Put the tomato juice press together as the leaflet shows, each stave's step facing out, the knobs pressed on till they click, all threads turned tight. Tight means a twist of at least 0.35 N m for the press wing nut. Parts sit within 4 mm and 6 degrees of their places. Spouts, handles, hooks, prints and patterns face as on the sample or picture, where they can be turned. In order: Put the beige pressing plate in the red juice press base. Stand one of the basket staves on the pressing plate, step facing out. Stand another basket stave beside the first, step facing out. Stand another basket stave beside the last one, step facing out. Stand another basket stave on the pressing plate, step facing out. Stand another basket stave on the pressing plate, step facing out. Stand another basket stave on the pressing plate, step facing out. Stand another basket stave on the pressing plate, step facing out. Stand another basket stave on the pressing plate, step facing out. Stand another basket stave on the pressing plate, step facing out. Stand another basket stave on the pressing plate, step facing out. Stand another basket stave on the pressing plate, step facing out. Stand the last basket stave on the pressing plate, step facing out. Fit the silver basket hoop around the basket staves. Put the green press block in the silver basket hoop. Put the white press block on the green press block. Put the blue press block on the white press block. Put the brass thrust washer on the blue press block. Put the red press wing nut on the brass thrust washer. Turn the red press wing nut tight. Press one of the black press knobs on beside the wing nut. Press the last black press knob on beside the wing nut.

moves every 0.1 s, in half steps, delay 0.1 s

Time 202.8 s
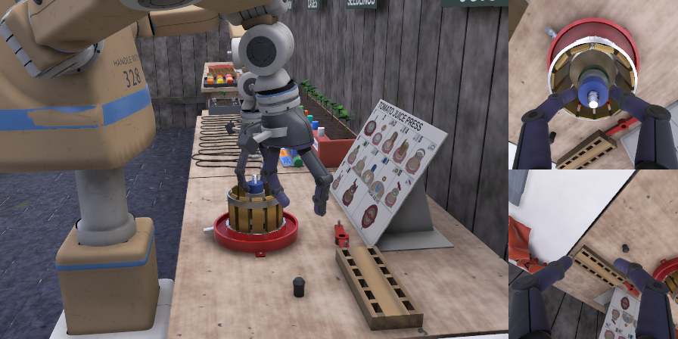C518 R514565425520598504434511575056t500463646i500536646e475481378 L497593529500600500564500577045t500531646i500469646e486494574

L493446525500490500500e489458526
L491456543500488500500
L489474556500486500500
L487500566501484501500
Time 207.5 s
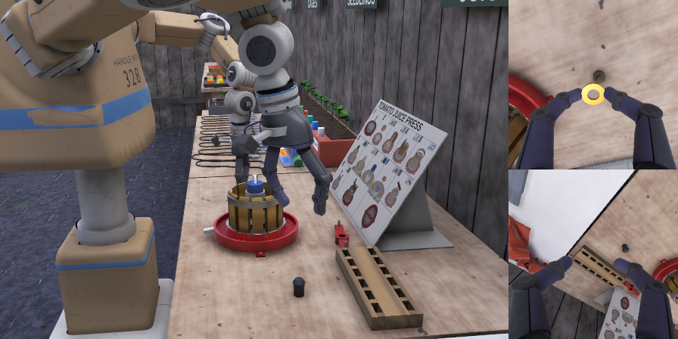C518 R514565425520598504434511575056t500463646i500536646e475482378 L489611579501600500523500597025t500521645i500480646e468509617

L513422419499522501500
L511422417501522501500
L511420417501524501500
L511422420500522500500e530442432
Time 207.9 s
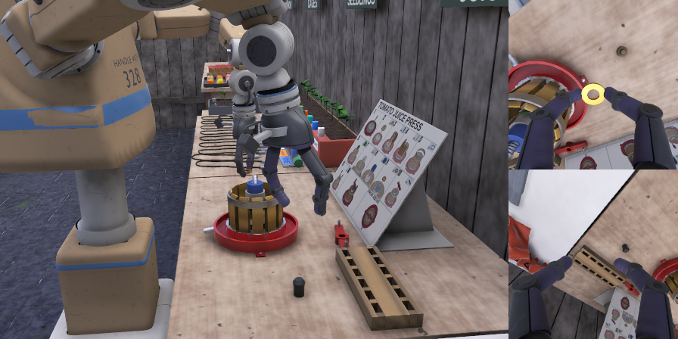C518 R514565425520598504434511575056t500463646i500536646e475482378 L492595562501600500539500592025t500521645i500480646e476499606

L513426421500522500500e525432426
L511436428500520500500e518442430
L509448433499518501500e512456438
L507474439499514501500
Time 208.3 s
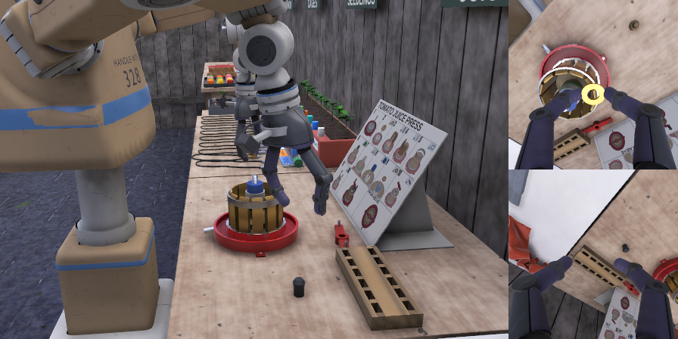C518 R514565425520598504434511575056t500463646i500536646e475481378 L495579545501600500553499585025t500521645i500480646e481486591

L507496442500514500500
L507520451500512500500
L505536461499512499500
L501540477499508499500
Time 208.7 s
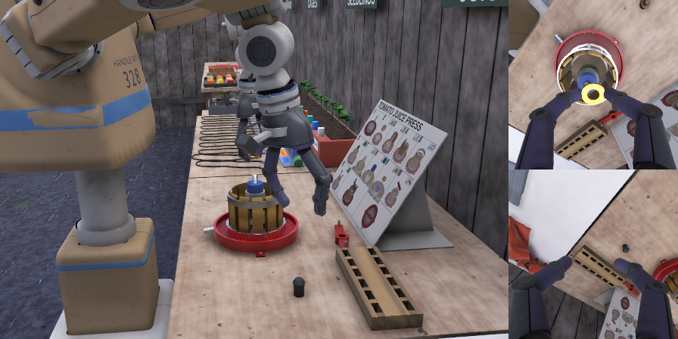C518 R514565425520598504434511575056t500463646i500536646e475482378 L497578532500600501562500579025t500521645i500480646e484485579

L499534493
L499520501
hold
hold
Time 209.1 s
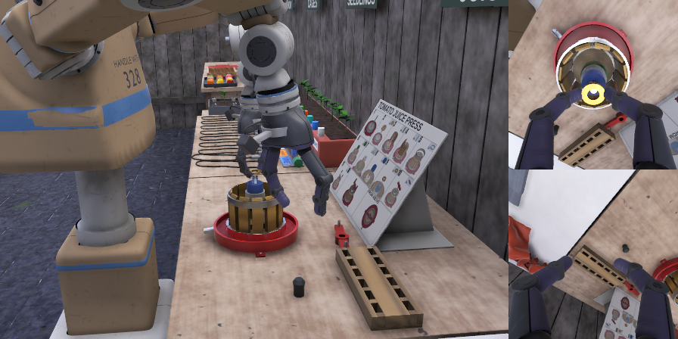C518 R514565425520598504434511575056t500463646i500536646e475482378 L497586529500600500565500576025t500521645i500480646e486490575

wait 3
L497498503
hold
L497498503
hold
hold
L497498503
L497502503501500501500
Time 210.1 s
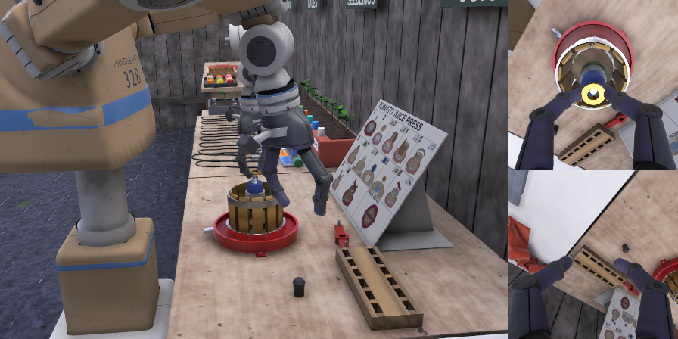C518 R514565425520598504434511575056t500463646i500536646e475482378 L497586529500600500564500576025t500521645i500480646e486490575

L497506503
L497508503501500501500
L497508503
L497508503
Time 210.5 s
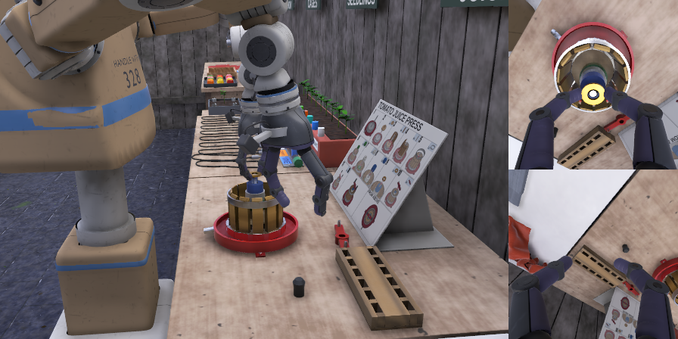C518 R514565425520598504434511575056t500463646i500536646e475482378 L497588529499600501564500576025t500521645i500480646e486491574

L497510503
L497510500
L497506500t500494498i500509497
Lt500499500i500501500
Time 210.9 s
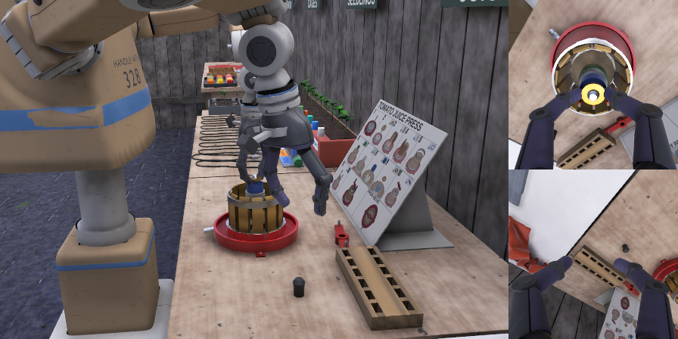C518 R514565425520598504434511575056t500463646i500536646e475482378 L497590529499600501564500576025t500521645i500480646e486493574

Lt500502500i500498500
L497498503t500504500i500496500
Lt500507500i500494500
Lt500506500i500494500
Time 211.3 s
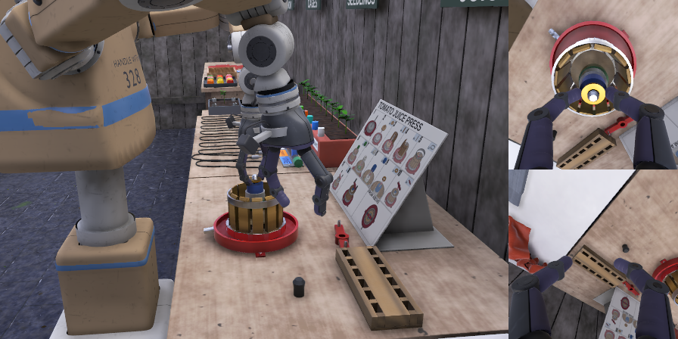C518 R514565425520598504434511575056t500463646i500536646e475482378 L497591529499600501564500576031t500524646i500477646e486494574

hold
Lt500501500
hold
hold
L497482503t500501500i500498500
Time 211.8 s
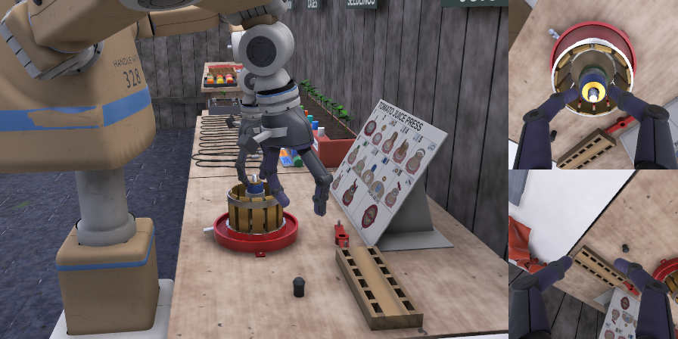C518 R514565425520598504434511575056t500463646i500536646e475482378 L497591529499600501564500576041t500529646i500472646e486494574

L498464504
L502450511500502500500
L506446522t500501500
L512454537499502501500
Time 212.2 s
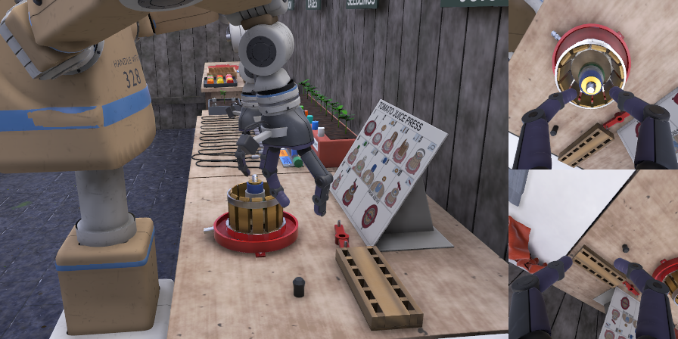C518 R514565425520598504434511575056t500463646i500536646e475482378 L498583531499600501565499576044t500530646i500470646e486489576

L517470552499504501500
L521496559500504500500e489490539
L523516565501504499500
L529536574499504499500
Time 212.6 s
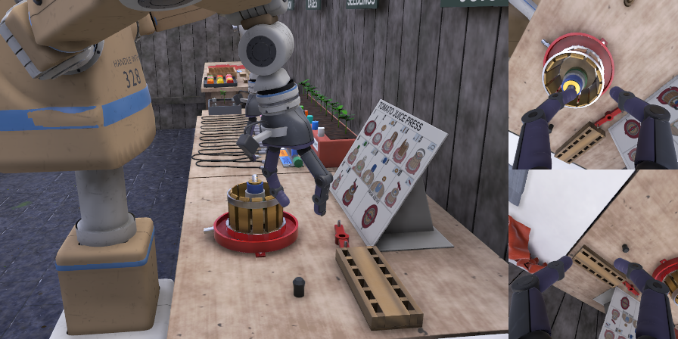C518 R514565425520598504434511575056t500463646i500536646e475482378 L502579542499600501567500574044t500531646i500470646e483485584

L531548585499504499500
L533552591499506499500
L535554592501506499500
L535554592501506499500
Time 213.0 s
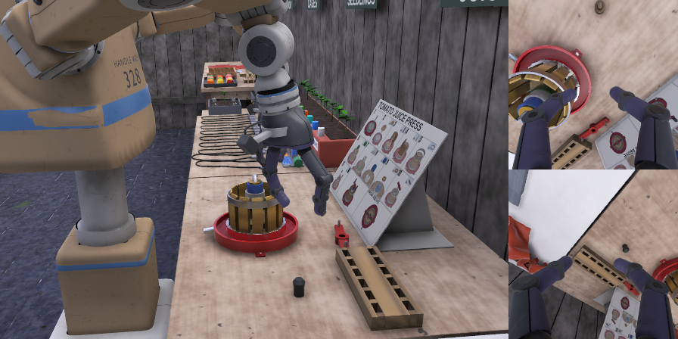C518 R514565425520598504434511575056t500463646i500536646e475482378 L510590560499600500570501572044t500531646i500470646e481491595

L535552592500506497500
L531546582
L527542572500504497500e495542512
L521532556500504497500e500540508
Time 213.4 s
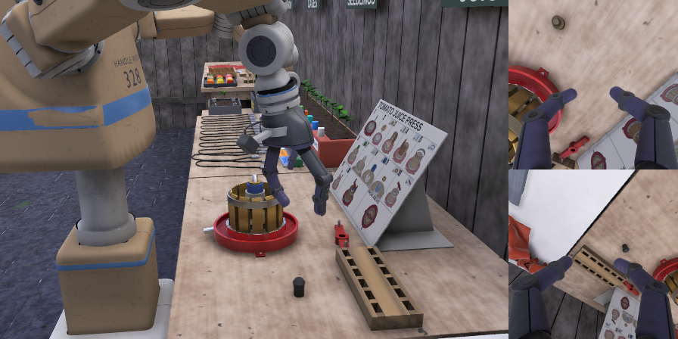C518 R514565425520598504434511575056t500463646i500536646e475482378 L518601579499600500572500569044t500531646i500470646e479498601

L512520537e497532505
L505508517
hold
hold
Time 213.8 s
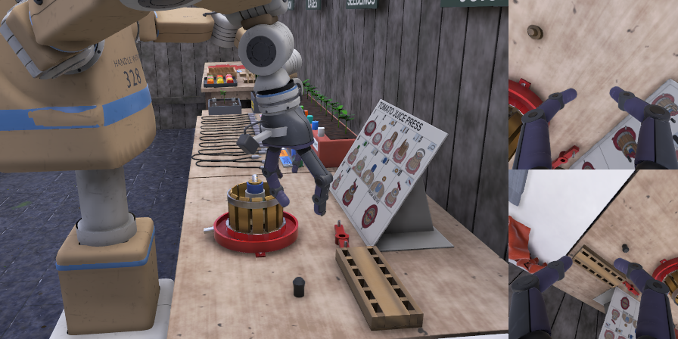C518 R514565425520598504434511575056t500463646i500536646e475482378 L521606586500600500573500568044t500531646i500470646e478505603

L497496500500502500500
hold
L497498500500500500500
hold
B499501494
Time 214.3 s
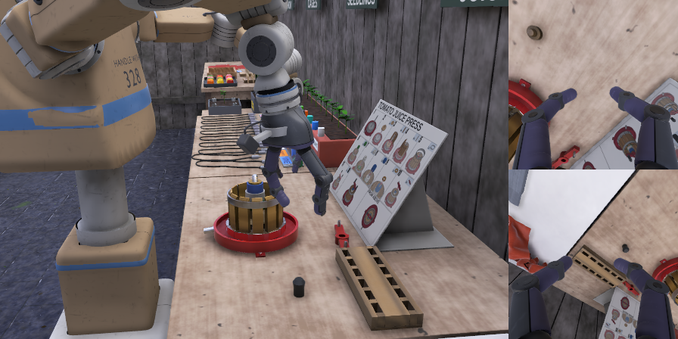C518 R514565425520598504434511575056t500463646i500536646e475482378 L521606586500600500574500568044t500531646i500470646e478505603

B498504484
B497507472
B496510461
B495512452
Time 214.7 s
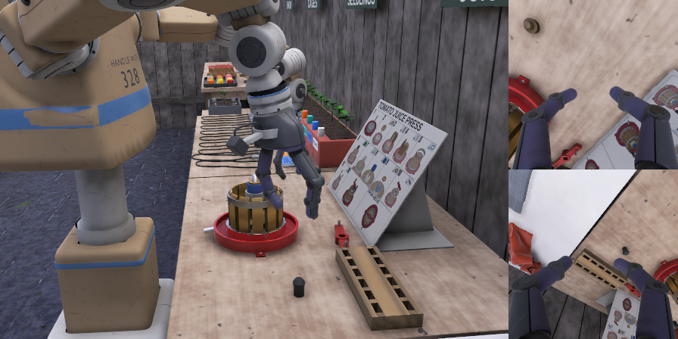C518 R510565422520598503438511578056t500463646i500536646e468482377 L524606582500600500577500564044t500531646i500470646e482505601

B494515443
B493517435
B493518428
B492518426
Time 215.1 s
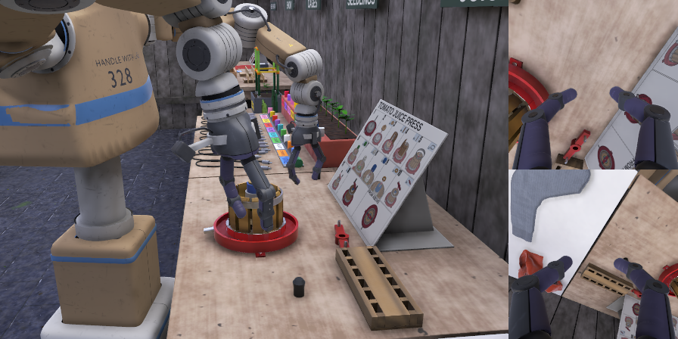C518 R493565413521598500452511587056t500463646i500536646e444482376 L534606568500600500586500550044t500531646i500470646e496505594

B492519423
B492520421
B492520422
B492519426
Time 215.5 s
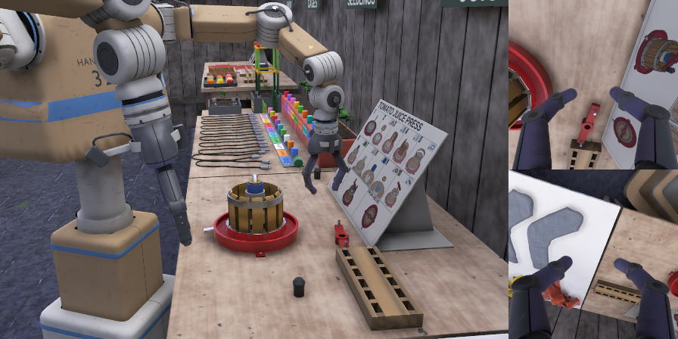C518 R468565405520598495473511596056t500463646i500536646e412482380 L543606547500600500596500529044t500531646i500470646e512505581

B493518430
B494517436
B494514445
B495512453
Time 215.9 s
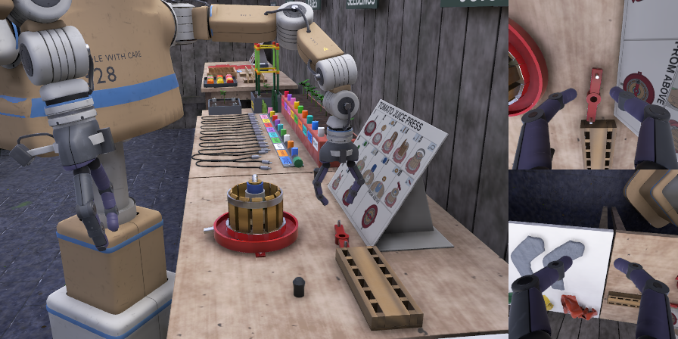C518 R444565404519598491494511599056t500463646i500536646e384482391 L548606527500600500600500508044t500531646i500470646e524505566

B496509464
B497506475
B498503486
hold
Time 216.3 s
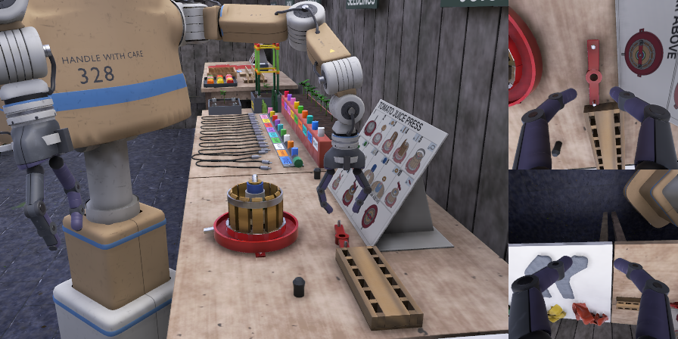C518 R431565405517598488505511599056t500463646i500536646e370482399 L548606515500600500600500497044t500531646i500470646e530505557

hold
hold
hold
hold
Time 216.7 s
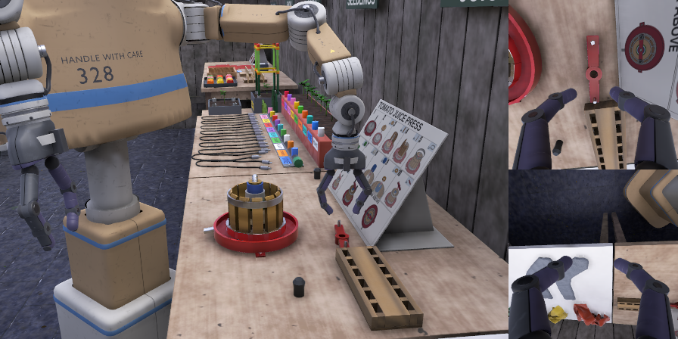C518 R430565405517598488506511599056t500463646i500536646e369482400 L548606515500600500600500496044t500531646i500470646e530505557

L498506504
L498518504
L500530506
L500538508
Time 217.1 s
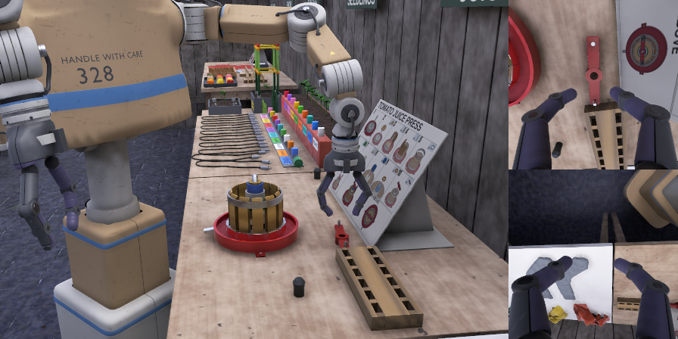C518 R430565405517598488506511599056t500463646i500536646e369482400 L548608515500600500600500496044t500531646i500470646e530506557

L500532508
L500522506
L498510504
hold
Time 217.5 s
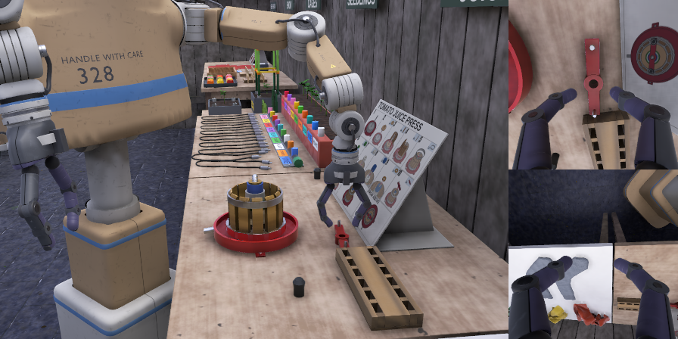C518 R430565405517598488506511599056t500463646i500536646e369482400 L548615516500600500600500496044t500531646i500470646e529511556

hold
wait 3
L497498500
hold
hold
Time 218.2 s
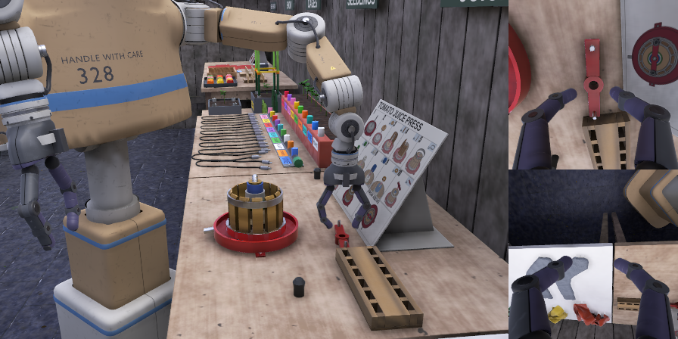C518 R430565405517598488506511599056t500463646i500536646e369482400 L548616516500600500600500496044t500531646i500470646e529511555

hold
L497504503
L499514501
L499526501500502500500
L500530503t500496500i500505500
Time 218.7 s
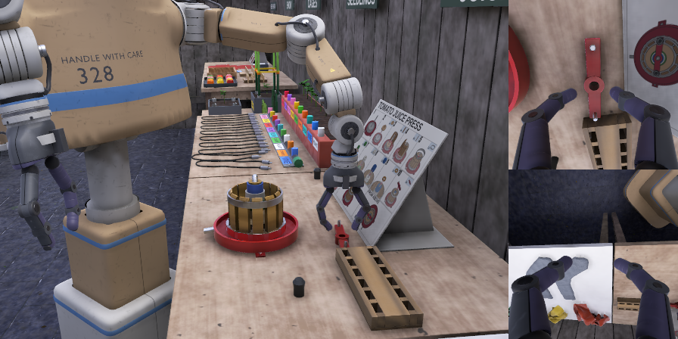C518 R430565405517598488506511599056t500463646i500536646e369482400 L548617516500600500600500496044t500531646i500470646e528513555

L500526503
L497520503t500496500
L497508503t500496500i500504500
Lt500496500i500504500
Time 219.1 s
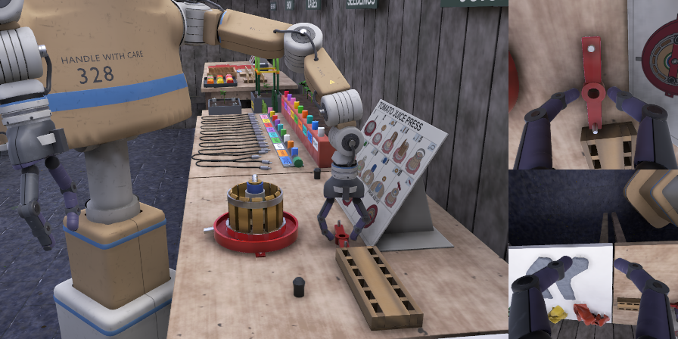C518 R430565405517598488506511599056t500463646i500536646e369482400 L548624516500600500600500495036t500527646i500474646e527517553

Lt500496500i500504500
Lt500501500i500504500
Lt500501500i500504500
Lt500497499i500504499
L500494503t500491498i500510497
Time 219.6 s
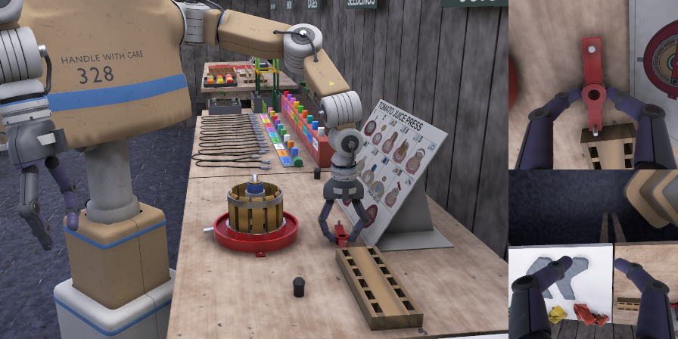C518 R430565405517598488506511599056t500463646i500536646e369482400 L548624516500600500600500495031t500525646i500478647e527518553

L500482503t500493498i500508497
L497470503t500493498i500509497
L490464509t500493498i500512496
L481464515t500491498i500513496
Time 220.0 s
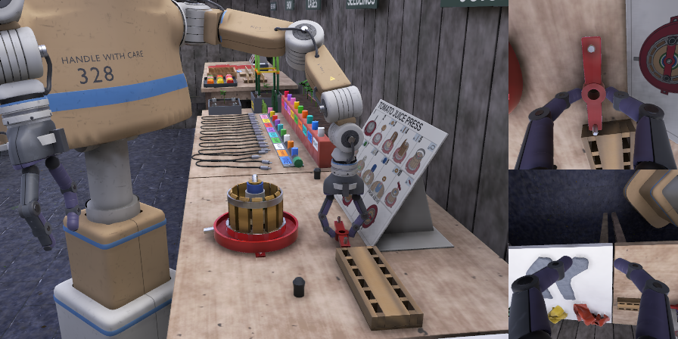C518 R431565405517598488506511599056t500463646i500536646e369482400 L548620516500600500600500495028t500523646i500479646e528516554

L475474520t500490497i500515495
L475486520t500489497i500517494
L484492515t500487496i500519493
L494494505
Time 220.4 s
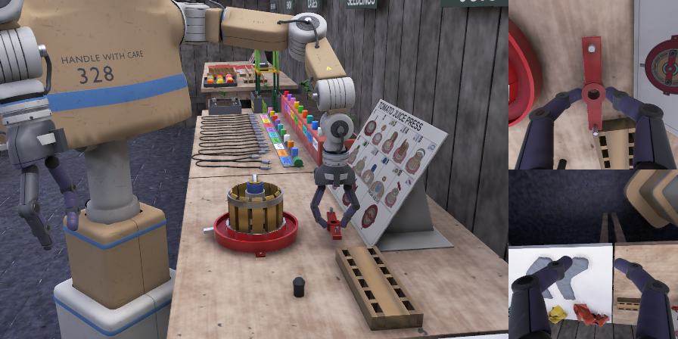C518 R430565405517598488506511599056t500463646i500536646e369482400 L543616520500600500600500495027t500523646i500479646e530511560

Lt500486495i500520492
hold
B500500501
B498504510
